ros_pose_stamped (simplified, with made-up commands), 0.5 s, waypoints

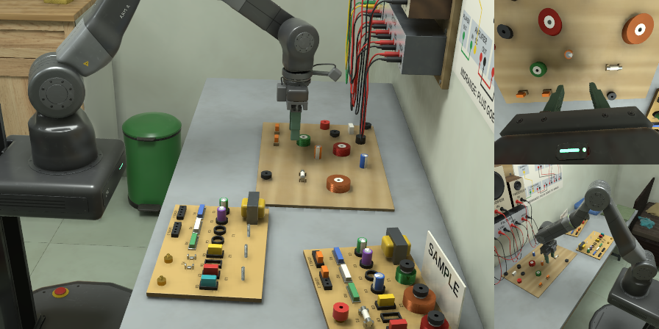R 584 112 87, 0 -1 -100, 6 -100 1, 49. Base. Camera 565 -1333 735, -6 89 -46, 100 7 1
pose: {position: {x: 0.5844, y: 0.1116, z: 0.0874}, orientation: {x: 1.000, y: 0.029, z: -0.001, w: 0.006}}
gripper: {position: 0.0490}
base: {forward: 0.0000, left: 0.0000, turn_left: 0.000}

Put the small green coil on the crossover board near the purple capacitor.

pose: {position: {x: 0.6095, y: 0.2023, z: 0.0603}, orientation: {x: 0.999, y: 0.035, z: -0.003, w: 0.000}}
base: {forward: -0.0001, left: 0.0000, turn_left: 0.000}
